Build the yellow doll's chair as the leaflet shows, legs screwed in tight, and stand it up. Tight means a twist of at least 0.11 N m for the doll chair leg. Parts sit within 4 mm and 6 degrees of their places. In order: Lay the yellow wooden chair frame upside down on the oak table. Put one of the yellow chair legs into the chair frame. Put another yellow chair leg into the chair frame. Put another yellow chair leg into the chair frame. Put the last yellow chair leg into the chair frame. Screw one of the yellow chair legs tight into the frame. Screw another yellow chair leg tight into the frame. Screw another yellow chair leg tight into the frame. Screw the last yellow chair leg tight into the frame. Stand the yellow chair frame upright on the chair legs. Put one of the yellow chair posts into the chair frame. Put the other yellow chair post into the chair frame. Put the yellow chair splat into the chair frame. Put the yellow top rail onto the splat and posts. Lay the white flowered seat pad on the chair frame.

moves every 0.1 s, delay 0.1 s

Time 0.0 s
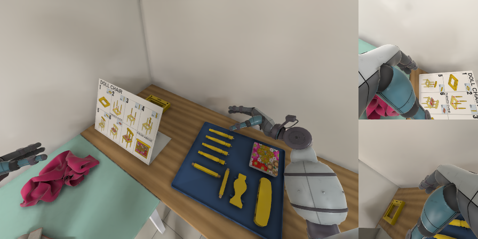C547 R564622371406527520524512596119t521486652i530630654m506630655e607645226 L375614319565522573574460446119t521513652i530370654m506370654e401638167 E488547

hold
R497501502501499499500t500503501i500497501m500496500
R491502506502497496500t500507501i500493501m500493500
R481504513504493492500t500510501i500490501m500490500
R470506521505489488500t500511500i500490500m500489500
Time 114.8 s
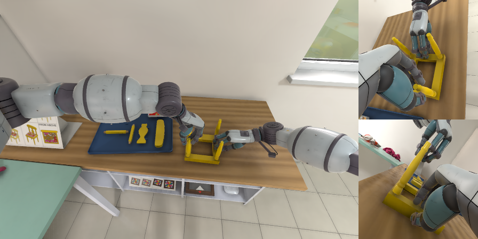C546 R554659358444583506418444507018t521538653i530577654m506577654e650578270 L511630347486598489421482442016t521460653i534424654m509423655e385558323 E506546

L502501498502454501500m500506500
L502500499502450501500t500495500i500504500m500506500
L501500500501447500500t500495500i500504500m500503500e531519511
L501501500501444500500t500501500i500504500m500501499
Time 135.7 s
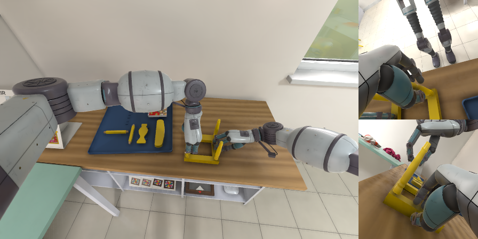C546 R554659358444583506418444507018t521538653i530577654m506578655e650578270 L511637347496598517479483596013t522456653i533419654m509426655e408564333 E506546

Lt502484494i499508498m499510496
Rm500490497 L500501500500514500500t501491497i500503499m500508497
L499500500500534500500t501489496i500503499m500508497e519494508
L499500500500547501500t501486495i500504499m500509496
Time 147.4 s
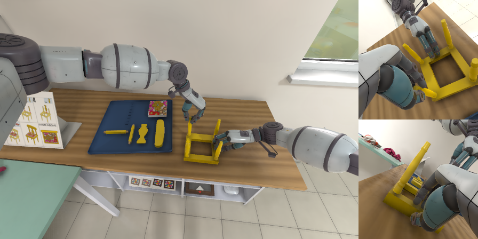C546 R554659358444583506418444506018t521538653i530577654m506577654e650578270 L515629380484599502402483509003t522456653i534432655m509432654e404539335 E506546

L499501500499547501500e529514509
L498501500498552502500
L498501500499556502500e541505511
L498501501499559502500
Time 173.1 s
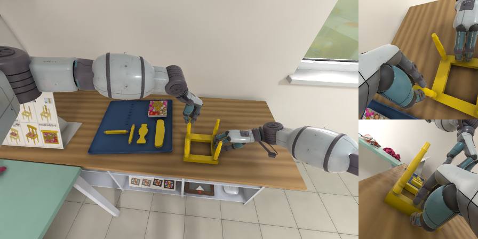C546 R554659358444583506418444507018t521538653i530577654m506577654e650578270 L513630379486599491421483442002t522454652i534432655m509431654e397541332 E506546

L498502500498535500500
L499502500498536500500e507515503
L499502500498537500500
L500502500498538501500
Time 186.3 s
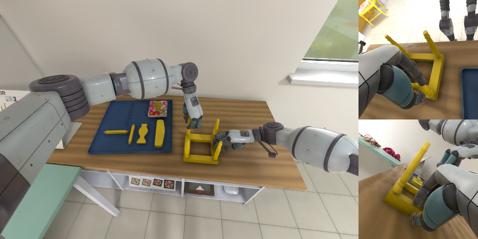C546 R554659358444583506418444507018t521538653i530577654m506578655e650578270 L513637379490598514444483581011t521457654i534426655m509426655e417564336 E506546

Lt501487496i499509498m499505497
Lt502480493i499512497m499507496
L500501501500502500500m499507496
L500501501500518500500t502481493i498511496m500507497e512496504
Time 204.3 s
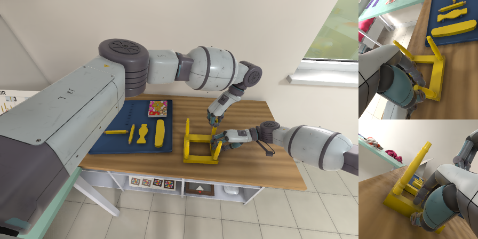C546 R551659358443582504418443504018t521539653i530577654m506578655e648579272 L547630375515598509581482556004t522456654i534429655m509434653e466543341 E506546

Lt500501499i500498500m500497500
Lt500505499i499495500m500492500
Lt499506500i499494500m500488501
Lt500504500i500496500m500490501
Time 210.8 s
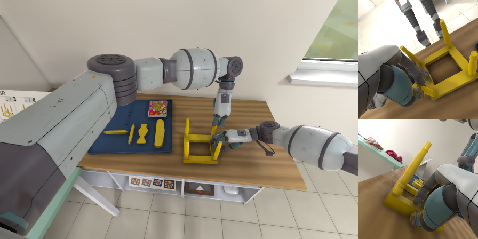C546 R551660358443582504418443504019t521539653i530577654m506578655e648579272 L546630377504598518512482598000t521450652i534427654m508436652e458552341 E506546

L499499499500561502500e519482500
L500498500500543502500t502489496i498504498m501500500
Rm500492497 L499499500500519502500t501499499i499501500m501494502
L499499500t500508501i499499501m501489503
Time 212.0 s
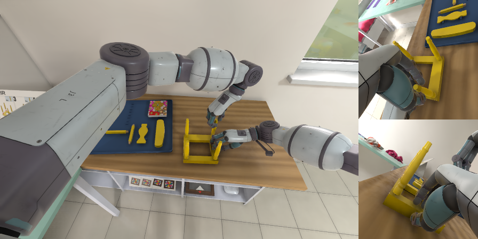C546 R551659358443582504418443503019t521539653i530577654m506578655e648579272 L547629376514599510581483557017t521460653i534423655m509422655e466545341 E506546

hold
hold
L500502501500476500500i500501499
Rm500491497 L499503501501452499500e490513501
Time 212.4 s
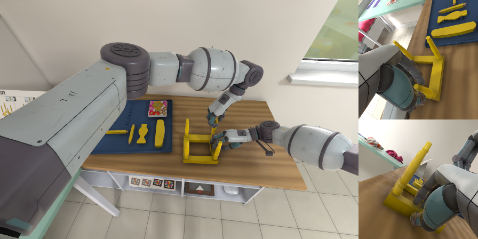C546 R551659358443582504418443503018t521539653i530577654m506578655e648579272 L547629376514599510579483559016t521460653i534423655m509423655e467545341 E506546

L498503502500441499500
L499502502500439499500e474512502
L500502501500439499500
Rm501491497 L501501501500439499500e460507502
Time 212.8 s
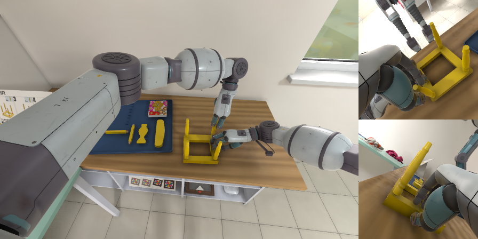C546 R551659358443582504418443503018t521539653i530577654m505578655e648579272 L546630376500598518508482598016t521460653i534424654m509423655e460551341 E506546

L501502501499441498500
L500501502500443498500e455498500
L500501501500447498500e458488500
L501499501500450498500
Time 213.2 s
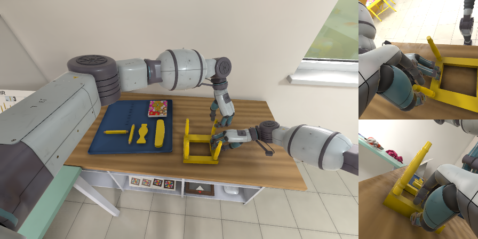C546 R551659358443582504418443503018t521539653i530577654m506577654e648579272 L546630376486598513432481571016t521460653i534424654m509423655e444553342 E506546

L501501500500453498500e466485499
L500502501501458498500
L498501500501462498500e477478498
L498501499501463498500
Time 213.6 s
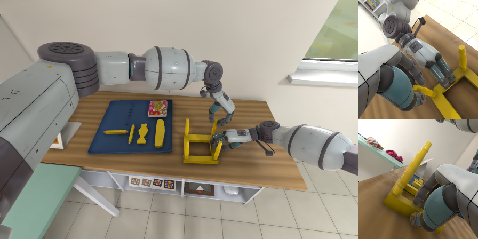C546 R551659358443582504418443503018t521539653i530577654m506578654e648579272 L545630376482598503403481515016t521460653i534424654m509423655e431545341 E506546

L499500500501463499500
L500502501500464499500
L501501502501465499500e494494499
Rm500490497 L501501502501464499500e490518498
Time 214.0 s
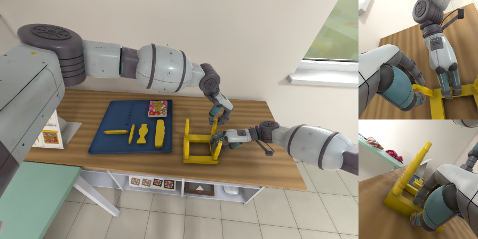C546 R551659358443582504418443503018t521539653i530577654m506578654e648579273 L545630376483598493408482464016t521460653i534424654m509423655e427536341 E506546

L501500502501462500500e490540497
L500500503501459500500e495554496
L501500502502456500500t500497500i500502500m500504499e503556495
L502501501502452500500t500495500i500504500m500506499
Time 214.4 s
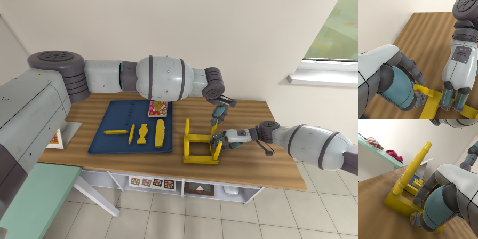C546 R551659358443582504418443503018t521539653i530577654m506577654e648579272 L545629375490598485442482421016t521460653i534424654m509423655e424549340 E506546

L503500499501449501500m500506500
L502500500501445501500t500495500i500504500m500505500
L501501500501441501500t500496500i500504500m499500500e541514501
L501502500501439502500t500501500i500502500
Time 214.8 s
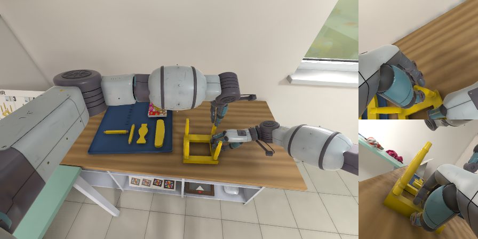C546 R551659358443582504418443503018t521539653i530577654m506577654e648579272 L546629375504598482513482403007t521455654i534429654m509428655e432561339 E506546

L501502500501445502500t501494498i499501499m500504498e544515499
L501503500500467502500t502487495i498503498m500507497e528505500
L501501501500494502500t502483494i498506497m500510496
L501501501500525502500t502485495i499506498e487484503
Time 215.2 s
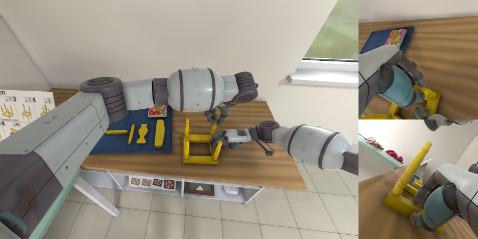C546 R551659358443582504418443503018t521539653i530577654m506577655e648579272 L546630375513598487567482428004t521454653i533429654m509428655e446567339 E506546

L501501501500548501500t501490497i499503499m500507497
L502501501499558500500t500489497i499504499e460481502
Rm501491498 L501501501499560499500t500487496m499507497
L500501501499557499500t500486495i499506498m499508497e462488497
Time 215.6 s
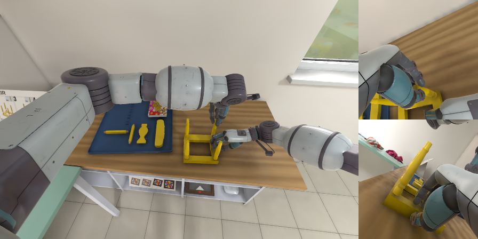C546 R551659358443582504418443503018t521539653i530577654m506577654e648579272 L546630375500599483509483402004t522454653i533429654m509429654e437560340 E506546

L499501502499553499500t500485495e468486497
L499502502499549499500i499507498e476484498
Rm500492497 L499502501498546499500e484477500
L499502501498544499500e493464502
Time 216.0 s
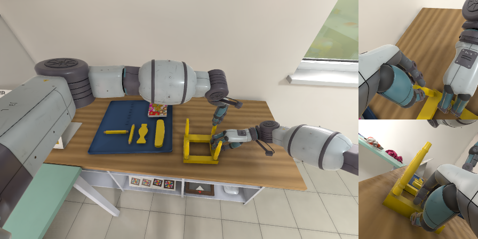C546 R551659359443582504418443504018t521538653i530577654m506577655e648579273 L545630375488598488439483423002t522453653i534429654m508432654e425554340 E506546

L499502500498542499500e499470502
L499502500498539499500e503486502
L499503500498537499500t500486495i498509497
L500503500498537500500
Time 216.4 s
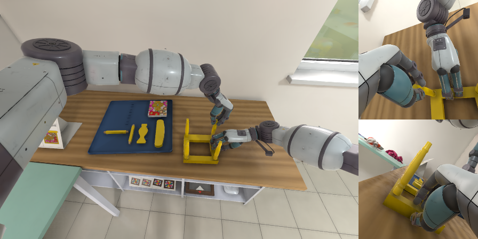C546 R551659358443582504418443503018t521538653i530577654m506577654e648579272 L545629376483598496406483470001t522452653i534429654m508432654e424542341 E506546

L501502500498538500500e512518501
L502502501498538500500
L502501500498540501500
Rm500492498 L501501500499543501500e529514502
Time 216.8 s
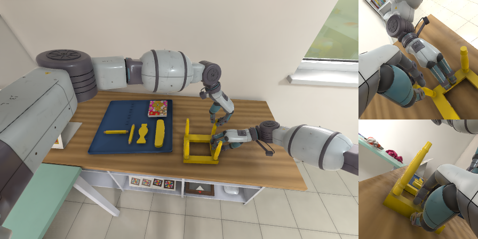C546 R551659358443582504418443503018t521538653i530577654m506577654e648579272 L545629376484599505404483523001t522452653i534429654m508432654e429549341 E506546

L501501500499546501500
L500501500499550501500e539506502
L500501500499553501500
L500501500499556502500e546498501
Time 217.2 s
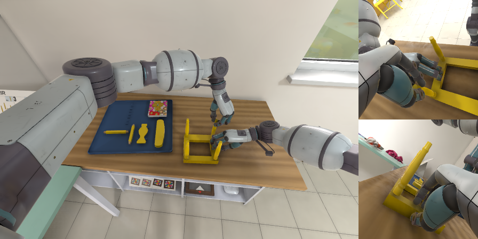C546 R551659358443582504418443503018t521538653i530577654m505577654e648579272 L546630377491599515441483579001t522452653i534429654m508432654e441554341 E506546

Rm501492498 L500501500499559502500
L500500500500561503500e543490498
L500500500500561502500t499485495m500504499e536486498
L500499501500561502500
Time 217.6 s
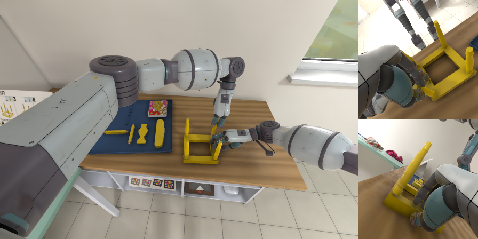C546 R551659358443582504418443503018t521538653i530577654m506577655e648579272 L546630376506598517522482596001t522452653i534429654m508432654e457553341 E506546

L500499501501560502500t499486495e519483499
L500499501501545502500t500493498i499504499m500502499
Lt501500500i500500499m500500499
Lt500501500i500500499
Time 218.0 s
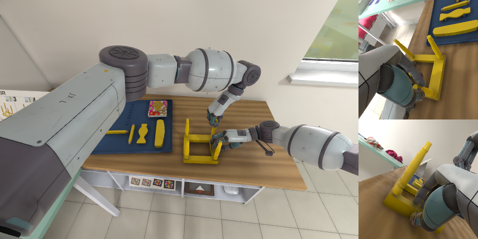C546 R551659359443582504418443504018t521538653i530577654m506577655e648579272 L547630376515598509580482557002t522453653i534429655m508432654e465547341 E506546

Li500499500m500499500
Rm500492497 Lt500501499m500499500
Li500499500m500498500
Lt500505500i500496500m500494500
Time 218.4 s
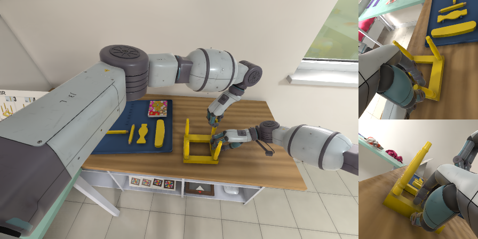C546 R551659358443582504418443504018t521538653i530577654m506577654e648579272 L547629376514598510580482557006t522455653i535427655m508430654e466547341 E506546

Lt499506500i499494500m500493500
L500501501500498500500i499496500m501493500
Rm500493498 L500502501500479500500i499500500m501497500
L501502500500456500500m501500500e494512500
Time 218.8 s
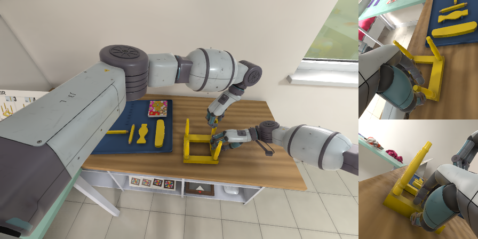C546 R551659358443582504418443503018t521538653i530577654m506577654e648579272 L547629376514598511578482560017t521460653i534422654m509423654e466547341 E506546

L500503501500443500500
L500502501500440500500e477512502
L500503501500439499500
L501501501500439499500e460508502
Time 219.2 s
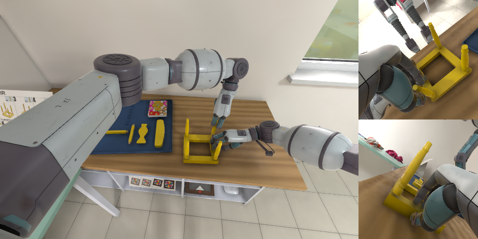C546 R551659358443582504418443503018t521538653i530577654m505578654e648578272 L546630376501598518510482598017t521461653i533424654m509423654e461552341 E506546

L501501501500440498500
L501500501500443498500e454501500
L501501501500447498500e457491499
L501500502500450498500e462485499
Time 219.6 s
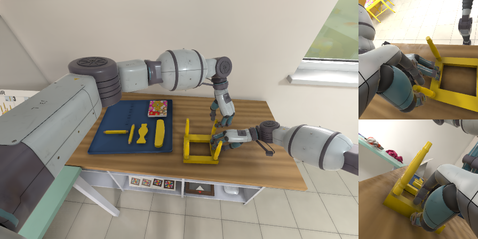C546 R551659358443582504418443503018t521538653i530577654m505577654e648579272 L546630376487598513433481572017t521461653i533424654m509423654e444554342 E506546

Rm501492499 L500501501500453498500
L499502500500457498500e470485498
L498502500501460498500
L498501500501462499500
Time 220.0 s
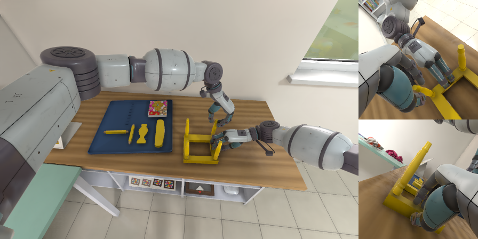C546 R551659358443582504418443503018t521538653i530577654m506577655e648579272 L545630376482598502403482516017t521461653i533424654m509423654e431547341 E506546

L499502500501463499500e487477499
L500501501501464499500
Rm500493498 L501500501501465499500e492496499
L501500502501464499500e490523497
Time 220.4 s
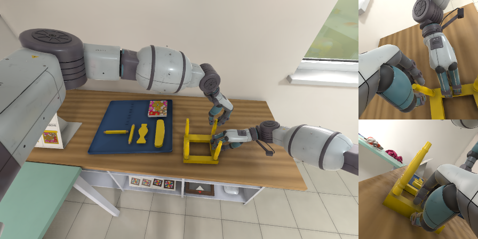C546 R551659358443582504418443504018t521538653i530577654m506577655e648579272 L545630375483598493408482464017t521461653i533424654m509423654e426538341 E506546

L500501502501460500500e491546495
Rm500492497 L500500503501457500500t500502500e497557493
L501501502501455500500t500498500i500503500m500503500e507557493
Rm500493498 L502501500502452500500i500504500m500504500
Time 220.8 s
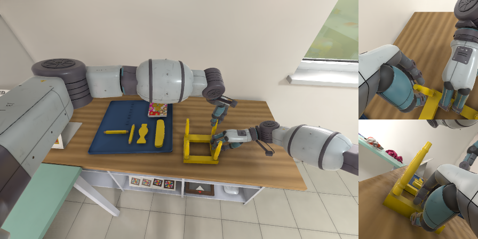C546 R551659358443582504418443504018t521538653i530577654m506577654e648579272 L545630376491598484443482420017t521461653i533424654m509423654e424554339 E506546

L503500499502449501500i500505500m500504500
L502500499501444502500t500497501i500499500m500504501
L501502500501441502500i500499500m500504501e543515501
L501502500501439502500t500497501i500498500m499500500
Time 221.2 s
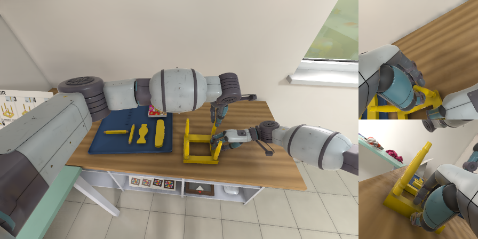C546 R551659358443582504418443503018t521538653i530577654m506577654e648579273 L546630375504598482516482403011t521458653i533427655m510427655e432566338 E506546

L501501499501447502500t500495500e542515498
L501502498500470502500t500494500e526503500
L501501500500498502500t500494499
Rm501493498 L501501502500528502500i500502500m500503499e483483505
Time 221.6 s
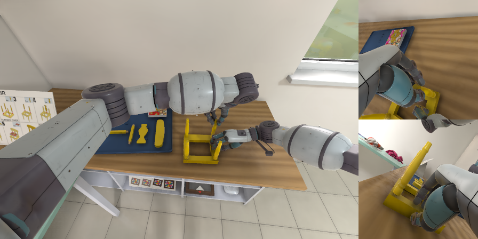C546 R551659358443582504418443503018t521538653i530577654m506578655e648579272 L546630375513598488567482428007t521453654i534425655m509426655e446571338 E506546

L500502502499549501500t501492497i499505499m500506498
L500501502499559500500t501488495i499507498m500507497e459480502
L501500502499560500500t501486495m500507497
L500500502499557499500t500485494i499506498e463487498
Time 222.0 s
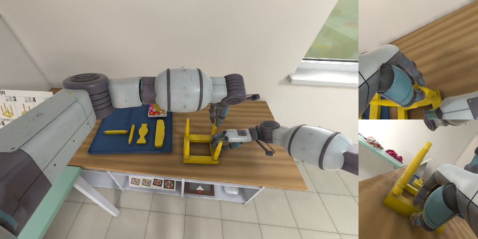C546 R551659358443582504418443504018t521538653i530577654m506577654e648579272 L546630375500598483506483402004t522453653i533428654m508429654e436564339 E506546

L499500503499553499500e468485498
L499501503499550498500e476479499
L500501502499547498500e486463503
Rm500493498 L500501501498545499500e496451505
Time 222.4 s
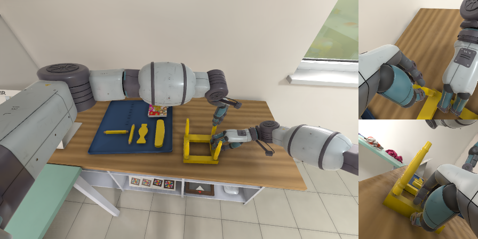C546 R551659359443582504418443504018t521538653i530577654m506577654e648579273 L546630375488598487437482424003t523452653i533428654m509429654e425557339 E506546

L499501500498541499500e503459504
L499501501498538499500e503481502
L499501500498536499500
L500501500498537500500
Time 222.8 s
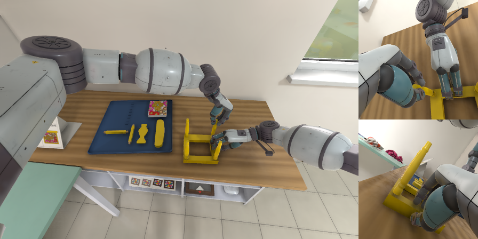C546 R551659358443582504418443504018t521538653i530577654m506578654e648578272 L545630376483598496406483472003t523452652i533427654m508429654e425541341 E506546

L501501500498538500500e513519501
Rm500493499 L503501501499538500500
L503500501499540501500
Rm500493499 L502500500499543501500t498486495e530514502
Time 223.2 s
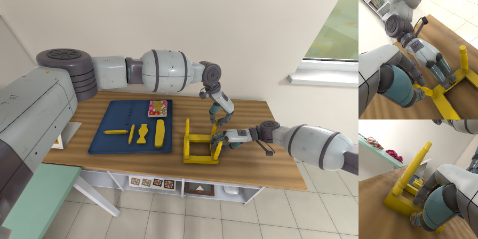C546 R551659358443582504418443504018t521538653i530577654m506577654e648578272 L545630376484599505405483525003t523452652i533427654m508429654e429548341 E506546

L502500500498546501500
L501500500499550501500e540505502
L500500499499554502500
L500500500500557502500e547497501
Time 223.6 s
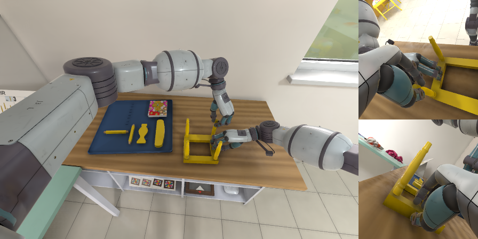C546 R551659358443582504418443503018t521538653i530577654m506577655e648579272 L546630377492599515443483580003t522452652i533427654m508429654e441554341 E506546

L500499500500559502500
L500499500500560502500e542489499
L500498500500561503500
L500498500501561503500e529483498
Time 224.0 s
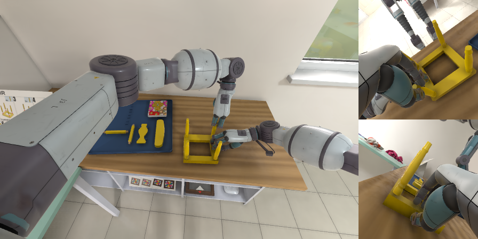C546 R551659358443582504418443503018t521538653i530577654m506577655e648579272 L546630376507598516523483596003t522452653i533428654m508429654e458552341 E506546

L500498500501560503500t498487496m500505498
L500497501501543502500t499494498i500502499m500502499
Rm500493498 Lt500500499i500499500m500499500
Lt500501500
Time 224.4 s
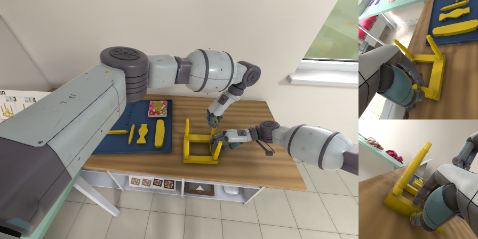C546 R551659358443582504418443503018t521538653i530577654m506577655e648579272 L547630376515598509580482557004t522452653i534427654m508429654e465548341 E506546

Lm500499500
Lt500501500i500499500m500499500
Lt500501500i500498500m500498500
Lt500503500i500497500m500496500
Lm500496500
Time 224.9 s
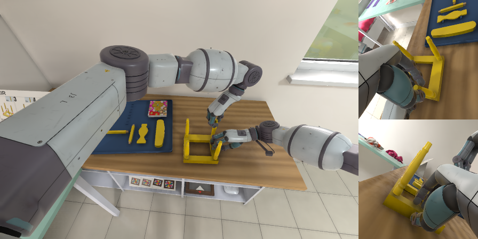C546 R551659358443582504418443503018t521538653i530577654m505577655e648579273 L547630376514598510581483557008t522455653i534426654m508427654e466547341 E506546

Rm501494498 Lt500503500i500499500m500498500
L499502501t500503500
hold
L500501501
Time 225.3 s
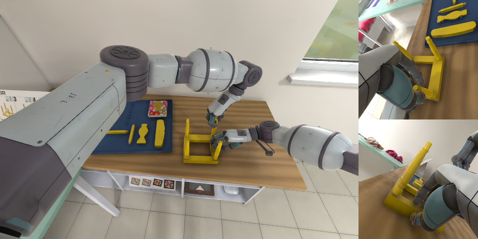C546 R551659358443582504418443503018t521538653i530577654m506577654e648579272 L547630376514598510580483557014t522458653i534424654m508424654e466547341 E506546

Lm501500500
Lt500501500
L500501501500493500500e502499501
L500502501500472500500
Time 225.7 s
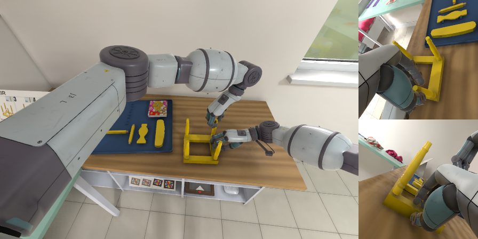C546 R551659359443582504418443504018t521538653i530577654m506578654e648579272 L546630376514598510580483557016t522460653i534424654m509424654e466547341 E506546

L500502501500451500500e491512500
L500503501500441500500
L500501501500439499500e474512502
L500502500500439499500
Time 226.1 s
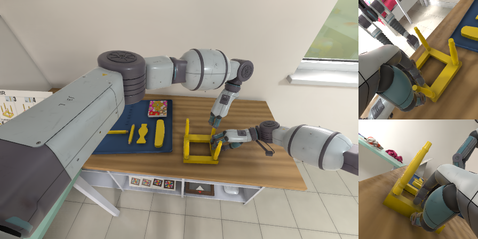C546 R551659358443582504418443504018t521538653i530577654m506578654e648579272 L546630377505598517535482592016t522460653i534424654m509424654e463551341 E506546

Rm500493499 L501500501500440499500e458507501
L501501501500442498500
L501501501500444498500e454496501
L500501501500448498500e458487500
